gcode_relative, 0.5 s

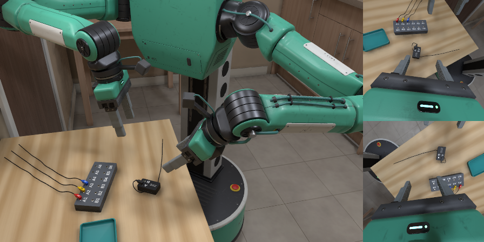R 506 109 139, -8 18 -98, 91 42 1, 70. L 513 263 106, 12 -68 -72, -98 -17 0, 70. Camera 994 576 578, -71 -44 -55, -53 85 1

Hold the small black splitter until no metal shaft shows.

T1 G91 G1 X0.0 Y0.1 Z0.0
T2 G91 G1 X-1.6 Y1.4 Z2.4
